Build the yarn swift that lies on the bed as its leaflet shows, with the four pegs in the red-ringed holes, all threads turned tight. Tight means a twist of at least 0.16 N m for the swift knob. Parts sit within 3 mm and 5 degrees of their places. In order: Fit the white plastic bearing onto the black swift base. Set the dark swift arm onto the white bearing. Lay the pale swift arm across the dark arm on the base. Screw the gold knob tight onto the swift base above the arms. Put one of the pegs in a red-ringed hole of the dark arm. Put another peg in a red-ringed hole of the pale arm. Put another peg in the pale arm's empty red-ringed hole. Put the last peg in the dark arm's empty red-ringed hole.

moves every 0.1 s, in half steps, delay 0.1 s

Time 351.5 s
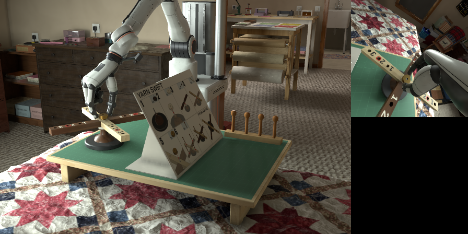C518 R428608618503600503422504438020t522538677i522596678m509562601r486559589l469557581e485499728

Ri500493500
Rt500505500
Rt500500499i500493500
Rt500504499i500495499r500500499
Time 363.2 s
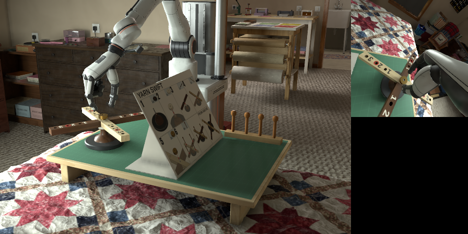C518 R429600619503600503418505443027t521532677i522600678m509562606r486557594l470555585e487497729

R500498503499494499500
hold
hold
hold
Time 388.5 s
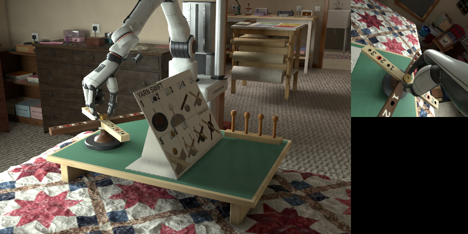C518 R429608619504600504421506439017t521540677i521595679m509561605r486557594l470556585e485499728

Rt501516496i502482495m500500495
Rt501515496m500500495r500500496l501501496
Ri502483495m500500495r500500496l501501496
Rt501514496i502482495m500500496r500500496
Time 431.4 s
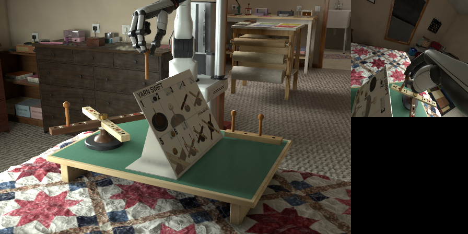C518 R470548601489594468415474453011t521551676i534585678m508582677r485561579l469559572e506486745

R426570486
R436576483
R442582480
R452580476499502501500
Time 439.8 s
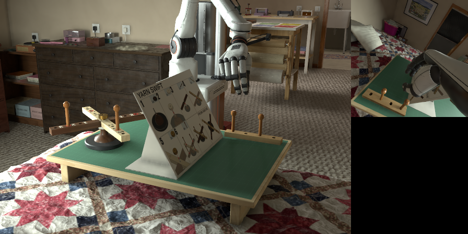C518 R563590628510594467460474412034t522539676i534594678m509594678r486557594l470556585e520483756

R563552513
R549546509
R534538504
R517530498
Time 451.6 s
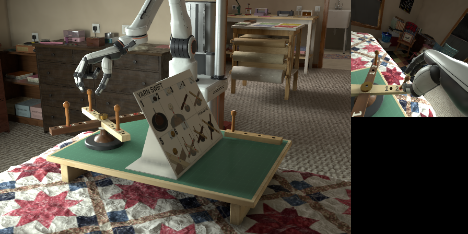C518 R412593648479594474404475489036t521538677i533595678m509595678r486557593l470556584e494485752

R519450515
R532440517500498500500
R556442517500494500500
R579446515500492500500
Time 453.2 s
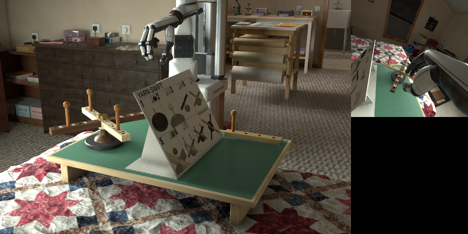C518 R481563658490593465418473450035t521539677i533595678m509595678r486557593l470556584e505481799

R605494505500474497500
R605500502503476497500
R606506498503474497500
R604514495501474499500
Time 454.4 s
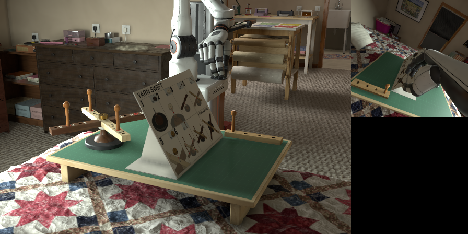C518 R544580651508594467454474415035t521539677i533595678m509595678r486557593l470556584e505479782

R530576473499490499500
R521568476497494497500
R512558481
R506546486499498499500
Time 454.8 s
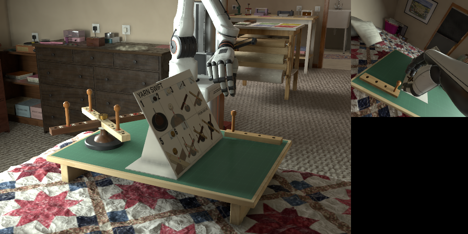C518 R551597645510594468461474412035t521539677i533595678m509595678r486557593l470556584e514480767

R505534490
R502522493
hold
hold
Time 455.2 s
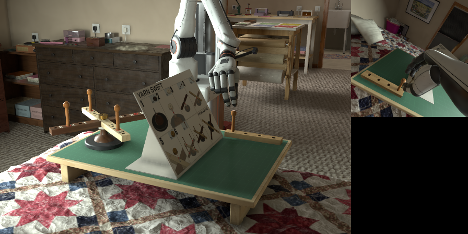C518 R553605642511594468462474411035t521539677i533595678m509595678r486557593l470556584e518482759

R499498501
hold
hold
hold
R502516496
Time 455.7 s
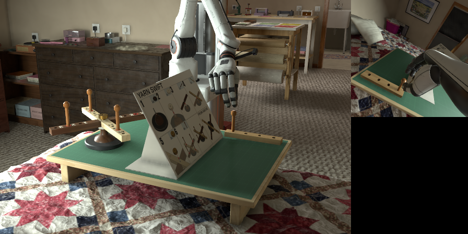C518 R553605642511594467462474411035t521539677i533595678m509595678r486557593l470556584e518482759

R502532490
R503538489
R502530490
R500516497
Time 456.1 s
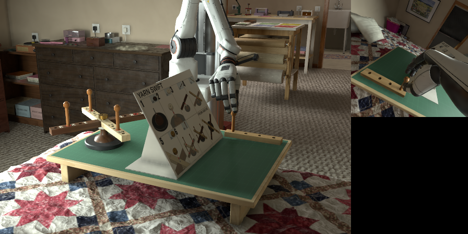C518 R554612640511594468462474411035t521539677i533595678m509595678r486557593l470556584e521484754

R499504501
hold
hold
Rt500506500i500493500m500495500
Rt500512500i500487500m500489500
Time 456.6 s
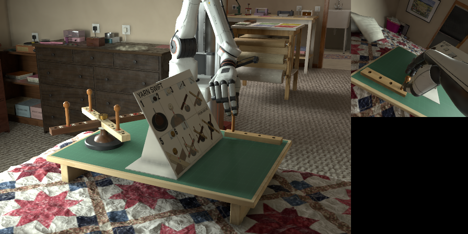C518 R554613639511594467462474411034t521539677i533595679m509595678r486557593l470556584e522485752

Rt500512500i500486499m500488500
Rt500510500i500493499m500489500
Rt500501499m500500499
Rt501509497i499496499m499498498r500500499l500500499
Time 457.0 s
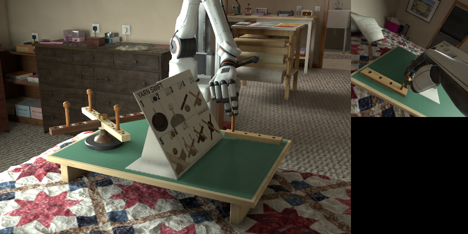C518 R554613639511594467462474411015t521547678i534583678m509584679r486557593l470556584e522485752

Rt501516494i499492497m499495496r500500496l500500496
Rt502518494i498491497m499493497l501501496
Ri498490497m500491497r500500496l501501496
Rt502517495r500500496l501501496
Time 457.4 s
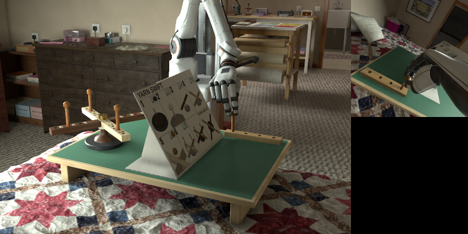C518 R554613639511594467462474411012t522550676i534582678m508585677r486557590l470556581e522485752

Rr500500496
Rm500491496r499501496l500501497
Rt501518494r499501496l500501497
R499492501t502519494i498490497r499501496l500501497
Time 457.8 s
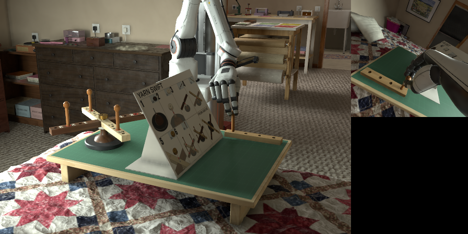C518 R554613639511594467462474411012t522550676i534582678m509584678r486558585l470558577e522485752

R499478501r500501496l500501497
R497464500l500501497
R494452500
R486440496500502500500r500502499
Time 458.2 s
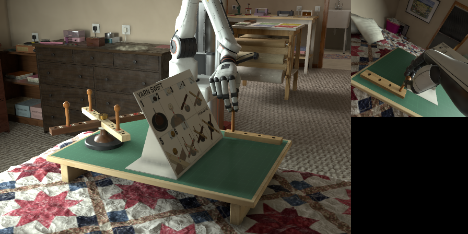C518 R553608639511594467462474411012t522550676i534581678m509584678r486559580l469559573e520484754

R473428494500504500500
R462420491500508500500
R455414489499512501500
R454412491499516501500
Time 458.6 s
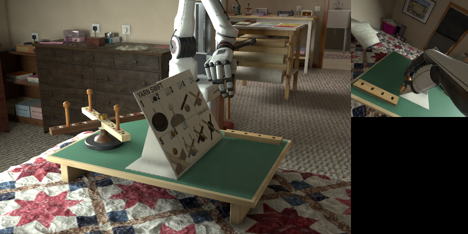C518 R547592637510594466458473413012t522550676i534581678m509584677r486560580l469559572e515481764

R449410492497520500500
R446412495497522500500
R448412496496522501500
R446412497496522501500r499501499
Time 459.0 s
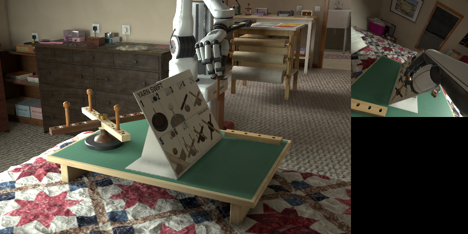C518 R536573635505593463446471421012t522550676i534581678m509584677r486560580l469559572e510480773

R443412500497522500500
R440416503497522500500
R436418507497522500500
R429424511497522500500
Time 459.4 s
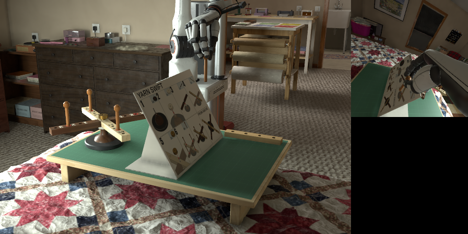C518 R524554635500592460434470432012t522549676i534581678m509584677r485561579l469559572e507479779

R421436515500522500500
R413454517500522500500
R406476518500522500500
R402504516503524500500
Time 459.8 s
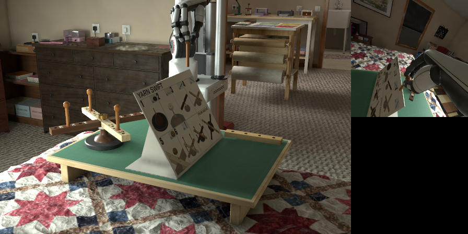C518 R506542638495592460423471443012t522549676i534581678m509584677r485561579l469559572e505479785

R403528512503524500500
R409544507504520502500
R413554503504516502500
R417562497503512503500
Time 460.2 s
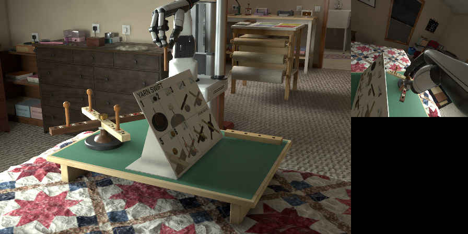C518 R486548640490593464415473454012t522549676i534581678m509584677r485561579l469559572e506479784

R420568495503506503500
R424570491504504502500
R427574491
R435576488501502501500
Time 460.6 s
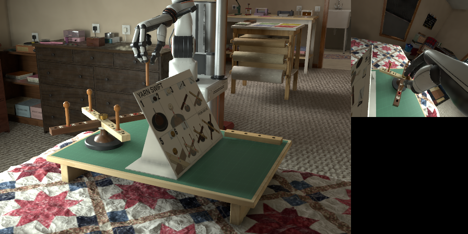C518 R469563639489594468413475457012t522549676i534581678m509584677r485561579l469559572e507479777

R448576490
R462570494500500503500
R476562497
R487546498
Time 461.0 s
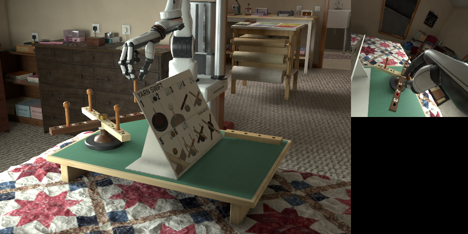C518 R458579637488594469414475456012t522549676i534581678m509584677r485561579l469559572e505480767

R497534500
R499520501
hold
hold
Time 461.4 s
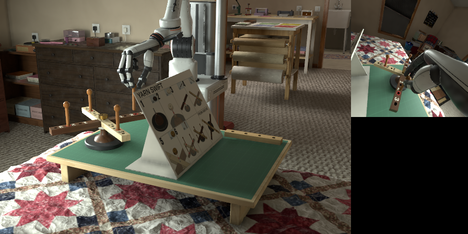C518 R457585636488594468414474457012t522549676i534581678m509584677r485561579l469559572e504481763

R501498501
hold
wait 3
R501500501
R504504502501500499500
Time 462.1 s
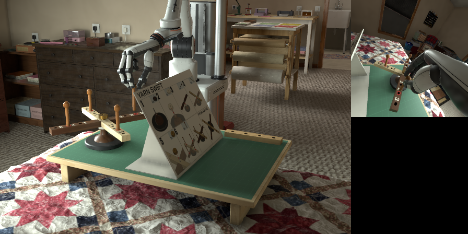C518 R457585636487594468414474457012t522549676i534581678m509584677r485561579l469559572e504481763

R504506502504500499500
R506506500506500497500
R506506500504500499500
R501508501
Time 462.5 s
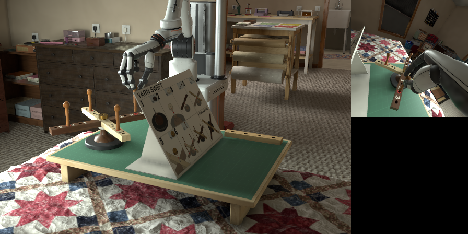C518 R458587636489595471413476456012t522549676i534581678m509584677r485561579l469559572e504481761

R500510503
R500510503
R500510503
R499510501
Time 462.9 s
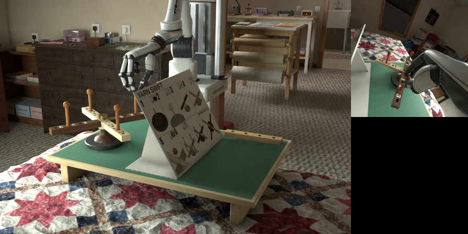C518 R459589636488595472413476456012t522549676i534581678m509584677r485561579l469559572e504481760

R499510501
R500510503
R500508503
R500508503
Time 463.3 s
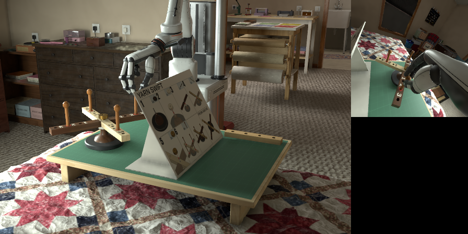C518 R459592636488595472413476456012t522549676i534581678m509584677r485561579l469559572e504482759

R499508501
hold
hold
R500498503
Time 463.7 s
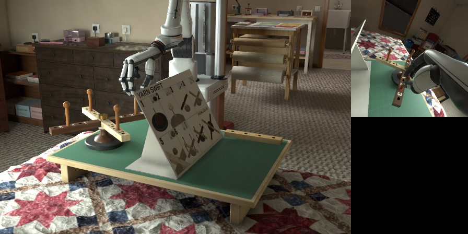C518 R459593636488595472413476456012t522549676i534581678m509584677r485561579l469559572e504482757

hold
hold
hold
Rt501512497i499494498m500495498
Rt500502500i500499500m500499500
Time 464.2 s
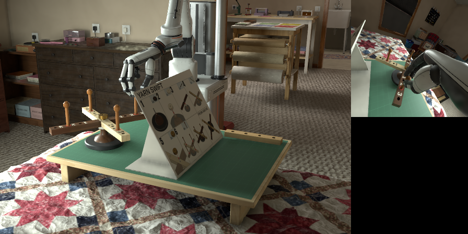C518 R459593636488595472413476456012t522549676i534581678m509584677r485561579l469559572e504482758

Rt500499500i500501500m500501500
Rt500499500i500502500m500502500
Rt500498500i499502500m500502500
Rt500498500i500503500m500502500
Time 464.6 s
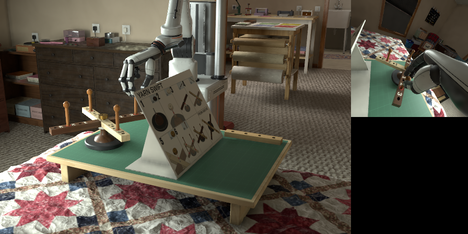C518 R459593636488595472413476456016t521547677i534583679m509586678r485561579l469559572e504482758

Rt500493500i500510500m500507500r500498503l501498503
Rt500490500i500512500m500510500r500499505l500498505
Rt500493500m500507500r501496507l501496506
Rr500498508l501498507
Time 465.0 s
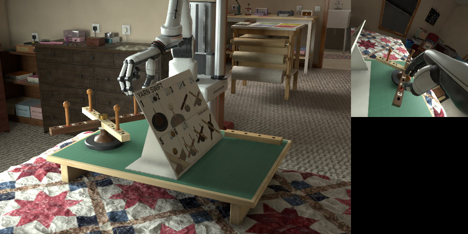C518 R459593636488595472413476456033t521539677i534593679m509595678r486559583l469557576e504482758

Rr500500506l501500505
Ri500500499r500500506l501500505
Rr500500503
Rr500500503
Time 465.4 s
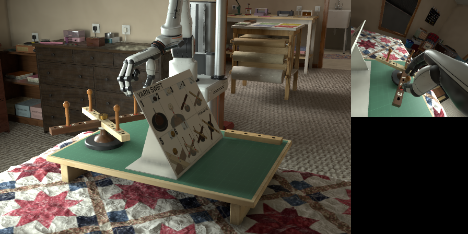C518 R459593636488595472413476456037t521538677i534595678m509596678r486557592l470556583e504482758

Rr500500502l500500501
Rl500500501
hold
R500492503t500496500i500504500m500504500
R501480507t500490500i500510500m500509500
R502464514t500489500i500511500m500511500
R499448523
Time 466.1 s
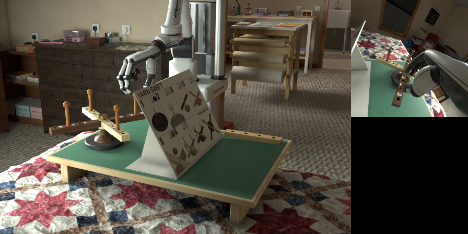C518 R459592637488595472413476456044t521534677i534599678m509600678r486557594l470555584e504482759

R484440530
R461440543
R442444552
R434450555
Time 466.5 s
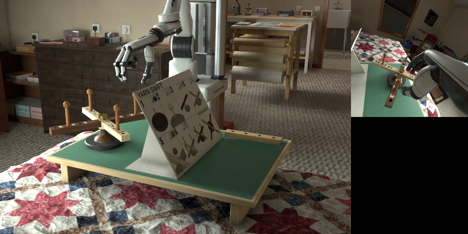C518 R455580643488595471413476456059t521526677i534607678m509607678r486557594l470555584e505480770

R438460551
R451470542
R463476531
R476480519
